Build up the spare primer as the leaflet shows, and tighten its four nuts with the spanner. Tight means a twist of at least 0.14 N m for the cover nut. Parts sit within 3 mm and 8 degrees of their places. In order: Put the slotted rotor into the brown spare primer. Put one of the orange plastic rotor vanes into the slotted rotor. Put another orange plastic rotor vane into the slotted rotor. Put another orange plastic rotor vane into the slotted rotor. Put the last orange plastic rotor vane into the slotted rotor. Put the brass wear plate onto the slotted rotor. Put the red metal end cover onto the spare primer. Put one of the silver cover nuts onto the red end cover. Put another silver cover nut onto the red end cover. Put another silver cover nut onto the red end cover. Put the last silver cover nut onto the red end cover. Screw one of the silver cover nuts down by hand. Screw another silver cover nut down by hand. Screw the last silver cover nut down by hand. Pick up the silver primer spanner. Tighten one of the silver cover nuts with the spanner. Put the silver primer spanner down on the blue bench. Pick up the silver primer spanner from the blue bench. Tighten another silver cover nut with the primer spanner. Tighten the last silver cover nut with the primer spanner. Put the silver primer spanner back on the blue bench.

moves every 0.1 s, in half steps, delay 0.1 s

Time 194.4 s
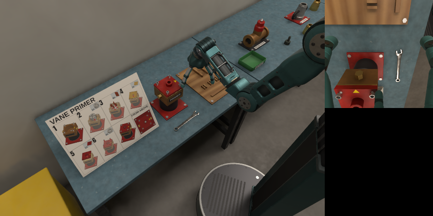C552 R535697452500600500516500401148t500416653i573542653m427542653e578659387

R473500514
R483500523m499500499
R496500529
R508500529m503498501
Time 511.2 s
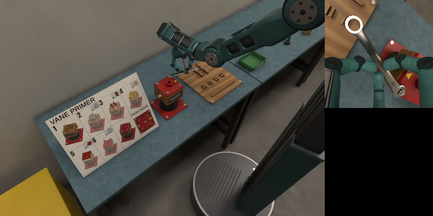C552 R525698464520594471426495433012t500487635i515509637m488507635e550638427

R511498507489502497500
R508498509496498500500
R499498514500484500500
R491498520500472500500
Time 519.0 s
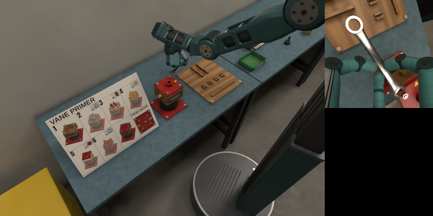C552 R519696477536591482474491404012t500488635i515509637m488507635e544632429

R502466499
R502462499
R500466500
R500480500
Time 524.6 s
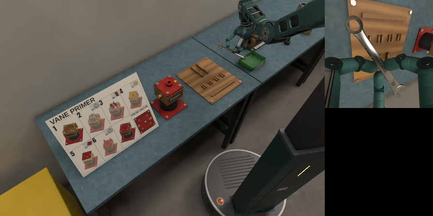C552 R586700503456583466414450489012t500488635i515509637m488507635e613638457

R397494472494524515500
R398490470494524515500
R398486470494524513500
R398484470493526509500
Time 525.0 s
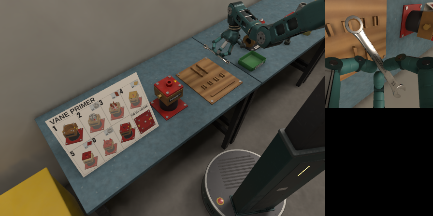C552 R563698497442576472420441506012t500488635i515509637m488507635e607640453

R398482468493528507500
R398480466493530505500
R400476466495530503500
R400474466498530502500
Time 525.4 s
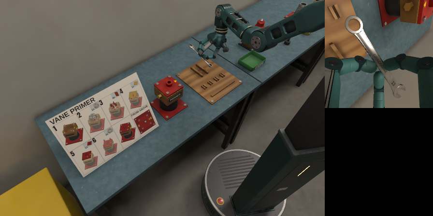C552 R541694490434573482425439526012t500488635i515509637m488507635e599641448

R401474462498532500500
R403472458498534498500
R406472453498536498500
R409472445498538500500
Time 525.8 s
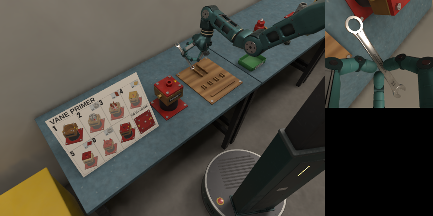C552 R519688481433574498433441544012t500488635i515509637m488507635e591641442

R415472436498538502500
R423476427494536501500
R430482418490536500500
R441488410488534500500
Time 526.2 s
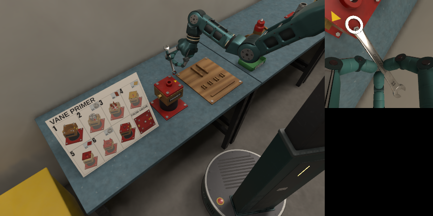C552 R502683466435575513448443563012t500488635i515509637m488507635e584641432

R453494403484532499500
R463500399480530497500
R474506395478526497500
R486512395477522494500
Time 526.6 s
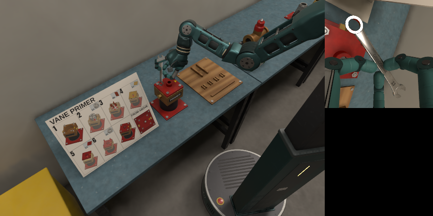C552 R493683444440578518463453580012t500488635i515509637m488507635e581643423

R495516394473522492500
R504520395473520490500
R510522396474516488500
R515522403474514488500
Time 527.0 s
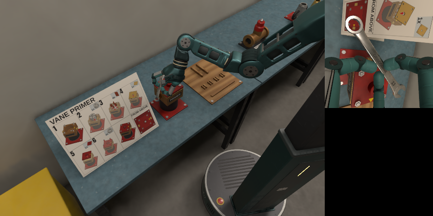C552 R494687421449585510473473592012t500488635i515509637m488507635e582645415

R520520412476512486500
R517514434482508489500
R513510456487504492500
R507506479492502497500
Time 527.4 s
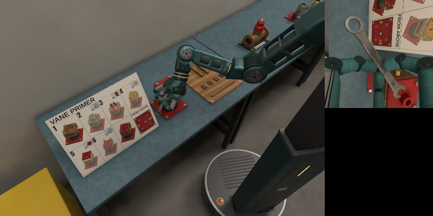C552 R498691405457590501478488597012t500488635i515509637m488507635e583646411

R503502494
hold
hold
R502510502500500498500
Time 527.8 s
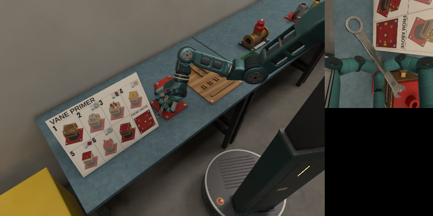C552 R498691405457590500478489597012t500488635i515509637m488507635e584647411

R501520504
R501522504500500498500
R502520502
R500516502
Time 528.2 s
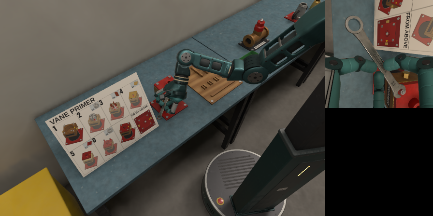C552 R498696405458591500478490597012t500488635i515509637m488507635e583647411

R500510500
R500504500
hold
hold
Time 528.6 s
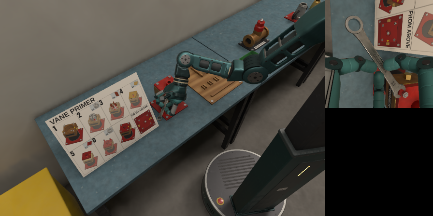C552 R498697405458591500478489597012t500488635i515509637m488507635e583647411

hold
R499500504
R499502508
R498502510
hold
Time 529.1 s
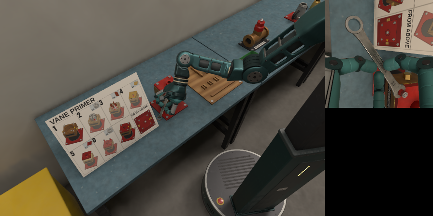C552 R498698407458591500478489597012t500488635i515509637m488507635e583646411

R501500504
hold
hold
R502500500
R504500501
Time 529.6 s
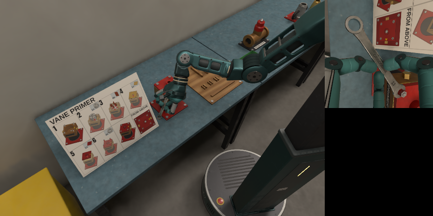C552 R498698407458591500478489597012t500488635i515509637m488507635e583646412

R506500501500496500500
R506498501500494500500
R506498503500492500500
R508500503500490500500
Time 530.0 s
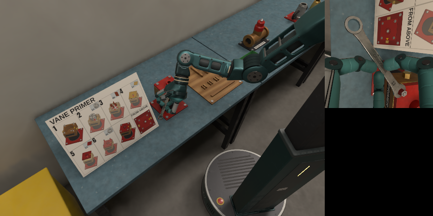C552 R499698407458591499474490596012t500488635i515509637m488507635e584646412

R510500504500486500500
R510500504500486500500
R508498503500488500500
hold
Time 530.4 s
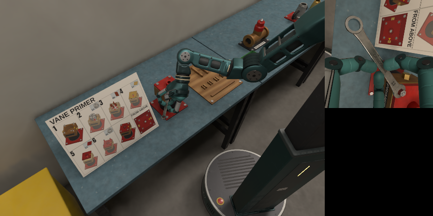C552 R501698408458591495465489593012t500488635i515509637m488507635e583646413

R502500500
hold
hold
R503500505500496500500
R505500509500494502500
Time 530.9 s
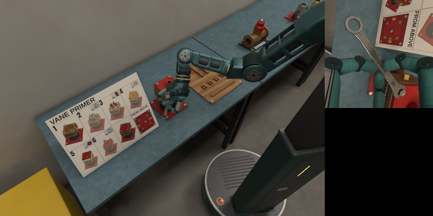C552 R501698408458591494464489593012t500488635i515509637m488507635e583646413

R503500509500496502500
R501500508
R499500506500500498500
R497498504501502496500
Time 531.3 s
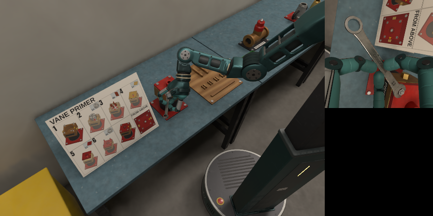C552 R502698410458590493462489592012t500488635i515509637m488507635e583646414

R496498501501506496500
R492498501499512496500
R484500499498522498500
R478500500500532500500
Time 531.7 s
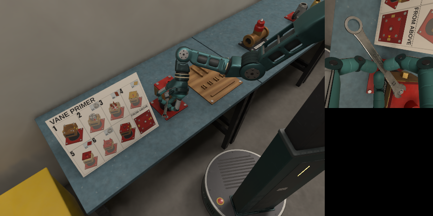C552 R500698410460592495467491594012t500488635i515509637m488507635e581645414

R477500502500536500500
R477498504500536500500
R477498506500536500500
R477498506500534502500
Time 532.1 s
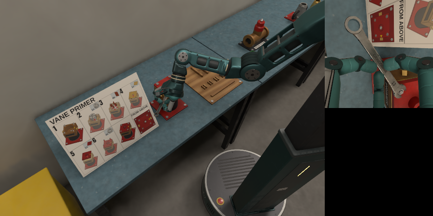C552 R495698411461592506493491599012t500488635i515509637m489507635e581645412

R478498509500534502500
R478500511500534500500
R478500513498536498500
R480498513497534495500
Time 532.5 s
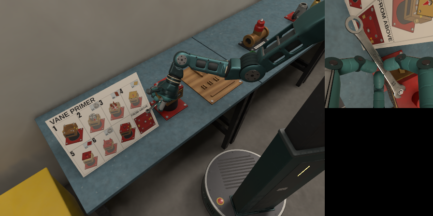C552 R490698414464592515519491598012t500488635i515509637m489507635e579644411

R481498515497534495500
R481498515494534497500
R483498518494534497500
R485498518494532497500
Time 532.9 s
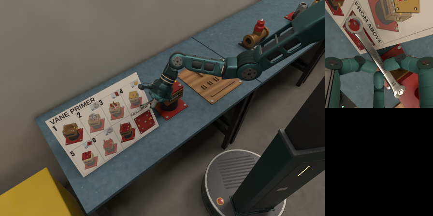C552 R487698417472594520544494590012t500487635i515509637m488507635e575641411

R490500511496520497500
hold
hold
R500498500
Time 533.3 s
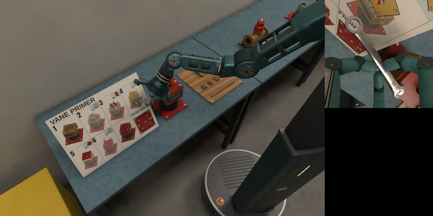C552 R485698419476595521554495584012t500487635i515509637m488507635e574640411

hold
R503500496506494503500
R503500494509492506500
R503500494506494503500
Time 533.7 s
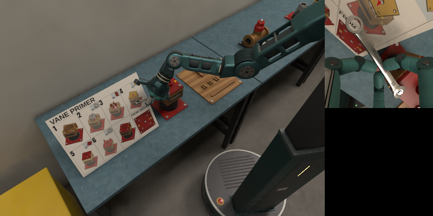C552 R485698419474594523552493585012t500487635i515509637m488507635e575641411

hold
R496500497
R495500495
R493498493
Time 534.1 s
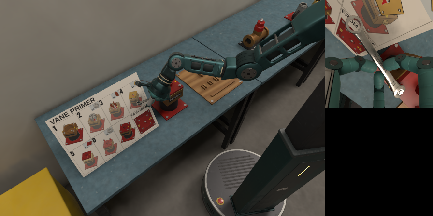C552 R485698418473593524551493586012t500488635i515509637m488507635e575641410

R491498491502500500500
R490500488507500505500
R490500488511500508500
R491500491
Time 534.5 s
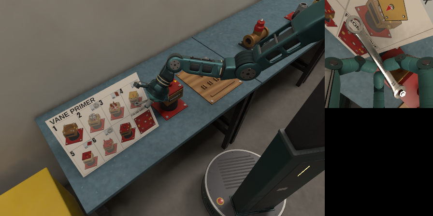C552 R483698416471592527551491585012t500488635i515509637m488507635e575641408

R495498491
R506498487500488500500
R515500482500474500500
R521500481500466500500
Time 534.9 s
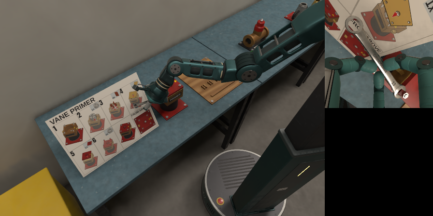C552 R483698413468591527546490588012t500488635i515509637m489507635e576642408

R523500483500466500500
R525498484500468500500
R525500484500468500500
R524500488500466500500
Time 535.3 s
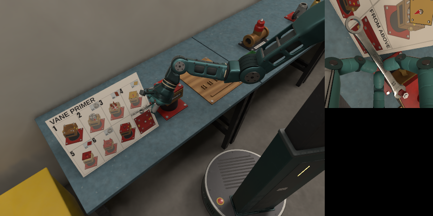C552 R488698409462590519523490597012t500488635i515509637m489507635e580645409

R526500490500466498500
R526498490500468500500
R526500490500468500500
R527500494500468500500
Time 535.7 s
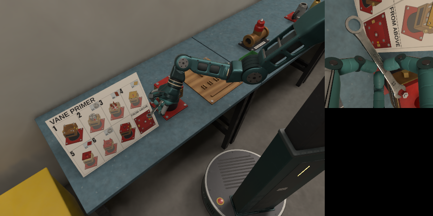C552 R493698407458590509498489599012t500488635i515509637m489507635e583646410

R529500496500466498500
R529500498500466498500
R527498498500470500500
R518498501500482500500
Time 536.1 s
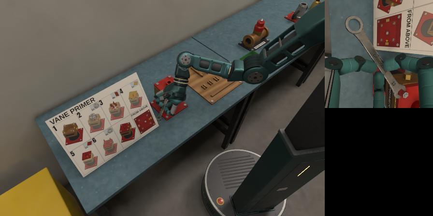C552 R499698406457590498473489596012t500488635i515509637m489507635e584647411

hold
hold
hold
R498502502500502502500
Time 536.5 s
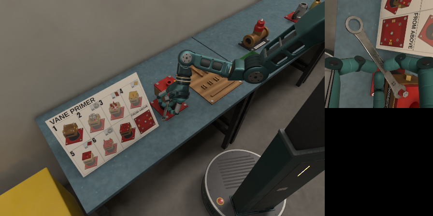C552 R501698406457590496469489594012t500488635i515509637m489507635e584647412

R495502505499504504500
R497502508
R497502506
hold
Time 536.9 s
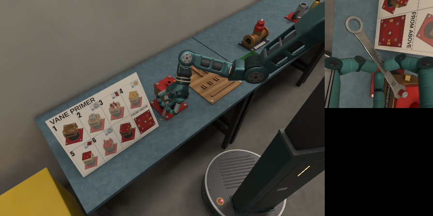C552 R500698407456590496470489595012t500488635i515509637m489507635e585647412

R500498502
R502498502
hold
R504500501500498500500
